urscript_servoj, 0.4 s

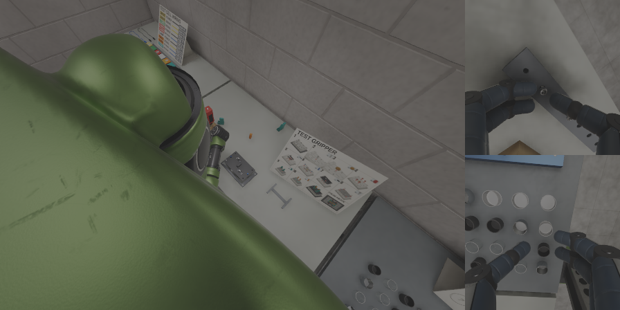R joints 78 19 93 42 -106 107, 250 -690 179, 0 0 -100, -99 -17 0, 30, tips 0 -24 146, 12 23 146, -12 23 146. L joints 40 -12 101 -49 -94 -86, 235 484 19, -11 10 -99, -70 69 15, 14, tips 0 16 129, 12 -15 131, -12 -15 131. Torso joints 724. Base. Camera 72 45 889, 29 33 -90, 75 -66 0
servoj([1.3654, 0.3391, 1.6308, 0.7290, -1.8527, 1.8618]) # right
rq_move(195) # right
set_thumb([0.000, -0.024, 0.146]) # right
set_index([0.012, 0.023, 0.146]) # right
set_middle([-0.012, 0.023, 0.146]) # right
servoj([0.6987, -0.2142, 1.7699, -0.8472, -1.6353, -1.4985]) # left
rq_move(226) # left
set_thumb([0.000, 0.016, 0.129]) # left
set_index([0.012, -0.015, 0.131]) # left
set_middle([-0.012, -0.015, 0.131]) # left
set_torso([0.724])
set_base([0.000, 0.000, 0.0000])

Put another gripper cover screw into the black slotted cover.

rq_move(193) # right
set_index([0.012, 0.023, 0.147]) # right
set_middle([-0.012, 0.023, 0.147]) # right
rq_move(253) # left
set_thumb([0.000, 0.009, 0.129]) # left
set_index([0.012, -0.007, 0.130]) # left
set_middle([-0.012, -0.008, 0.131]) # left
set_base([0.000, 0.000, -0.0002])
